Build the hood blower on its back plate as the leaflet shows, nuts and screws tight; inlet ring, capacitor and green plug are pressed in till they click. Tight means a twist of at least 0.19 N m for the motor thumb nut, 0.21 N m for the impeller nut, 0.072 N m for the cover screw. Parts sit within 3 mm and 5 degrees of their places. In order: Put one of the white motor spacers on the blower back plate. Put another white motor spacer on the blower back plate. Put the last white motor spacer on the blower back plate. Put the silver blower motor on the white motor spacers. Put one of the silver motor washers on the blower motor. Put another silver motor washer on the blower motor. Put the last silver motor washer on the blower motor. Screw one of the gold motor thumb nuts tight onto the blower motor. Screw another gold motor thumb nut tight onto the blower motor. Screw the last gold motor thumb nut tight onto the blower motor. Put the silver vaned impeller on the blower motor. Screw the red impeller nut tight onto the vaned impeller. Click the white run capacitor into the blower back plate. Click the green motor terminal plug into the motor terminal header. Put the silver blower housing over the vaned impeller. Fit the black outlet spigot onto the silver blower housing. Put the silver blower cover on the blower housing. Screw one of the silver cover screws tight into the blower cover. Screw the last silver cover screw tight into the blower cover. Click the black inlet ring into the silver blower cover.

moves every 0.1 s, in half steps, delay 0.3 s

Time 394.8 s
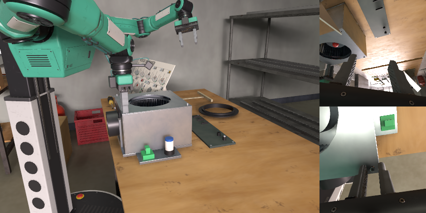C517 R464563454500600500539500408019e443478368 L532516553504581441596481481056e471495653

R498498500500388500500
R496498500500390500500e504486504
R496498500500390500500
R498498500500388502500e506486506
R498500500500388502500
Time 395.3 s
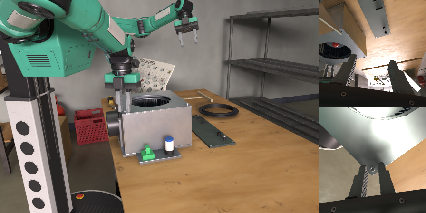C517 R464563454500600500599500485019e444475369 L532516553504581441596481481056e471495653

R498498498500388500500e502484504
R496498498500388500500
R498500500500390502500e507482509
R498500500500390502500
R498498498500390500500e502484504
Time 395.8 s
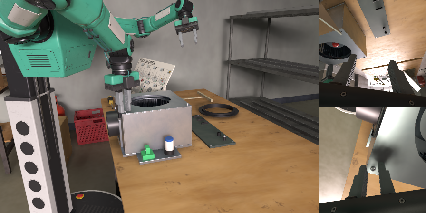C517 R464563454500600500565500576019e445471370 L532516553504581441596481481056e471495653

R498498498500390500500
R498498500500388502500e502502500
R498500500500388502500e498516494
R498500498500390500500
R498498498500396500500
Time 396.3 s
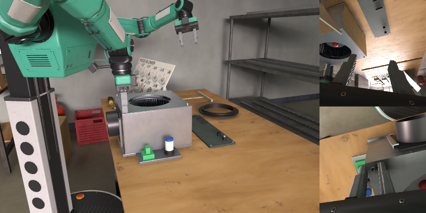C517 R464563454500600500470500595019e446467372 L532516553504581441596481481056e471495653

R496498500500434500500
R498498500500474500500
hold
hold
R498500500500502500481
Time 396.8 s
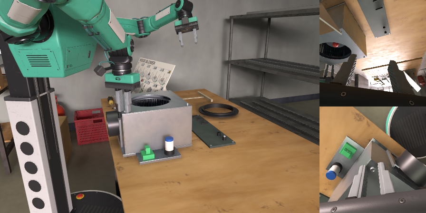C517 R464563454500600500411500545019e445468371 L532516553504581441596481481056e471495653

R498502500500508500500
R498502500500546500500e502504500
R498502500500586498500
R498502500500608498500e500512498
R500502500500614498500
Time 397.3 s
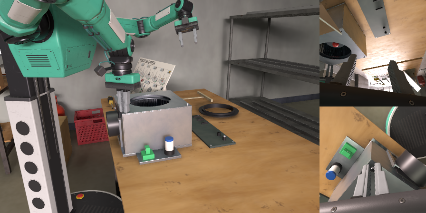C517 R464563454500600500413500549008e446468371 L532516553504581441596481481056e471495653

R500502500500614500500
R500502498500614500500e496518494
R500502498500612498500
R500502498500612498500
R500502498500614498500e498514498
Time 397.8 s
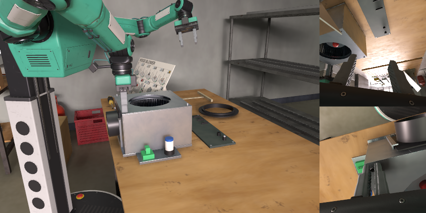C517 R464563454499600500492500600008e445471370 L532516553504581441596481481056e471495653

R500502498498614498500
R498502496498614498500
R498502496500614498500e494518496
R498502496500614498500
R498502496498614498500
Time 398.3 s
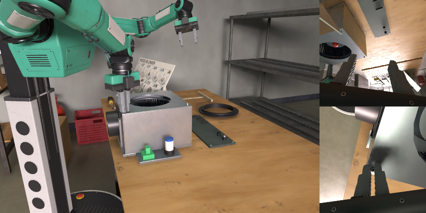C517 R464563454499600500580501559007e444475369 L532516553504581441596481481056e471495653

R498502496498612500500e500514498
R498502496500612500500
R496502496500614498500
R496502496498614498500e498516498
R496502496498612500500
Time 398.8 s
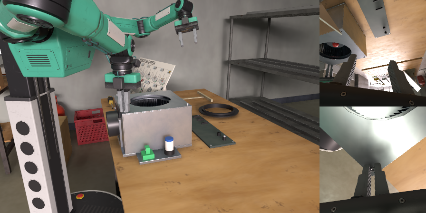C517 R464563454499600500593501462007e443479368 L532516553504581441596481481056e471495653

R496502496498612500500e498512496
R496502498498614500500
R496502498498614500500e500516498
R496502498500614500500
R496502498500614498500e496514498
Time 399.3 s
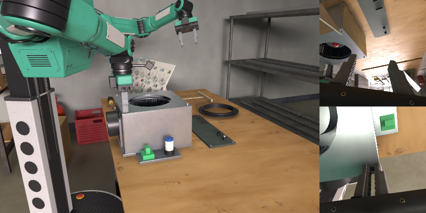C517 R464563454500600500516500401007e442483367 L532516553504581441596481481056e471495653

R496502498500612498500
R496502498500612500500e498514500
R496502498500614500500
R496502500500606500500
R496502500500568500500
